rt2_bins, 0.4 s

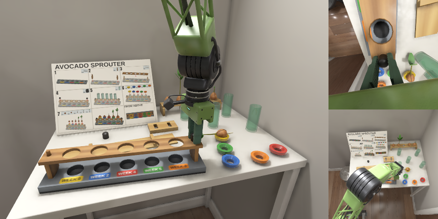R 825 -225 79, 0 0 -100, 84 54 0, 22. Base. Camera 323 -251 402, 89 21 -40, 23 -97 -1

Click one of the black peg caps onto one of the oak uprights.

0 128 128 139 128 128 128 228 128 128 128
